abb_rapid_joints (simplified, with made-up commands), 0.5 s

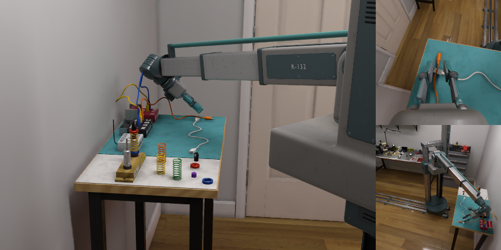R joints 0 81 233 210 -42 -103 -63, 862 -148 51, -35 -64 -68, -88 48 0, 24. Torso joints 707. Base. Camera -562 971 550, 76 -57 -30, -60 -80 1
MoveAbsJ [0.1,80.5,233.1,210.5,-41.5,-103.3,-63.0], v10, fine, tool0;
g_MoveTo 24.5;
Set_torso [706.6];
Set_base [0.0,0.0,0.0];

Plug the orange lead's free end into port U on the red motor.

MoveAbsJ [3.3,80.5,230.9,208.4,-34.0,-102.1,-59.2], v60, fine, tool0;
Set_base [-0.1,-0.1,0.0];
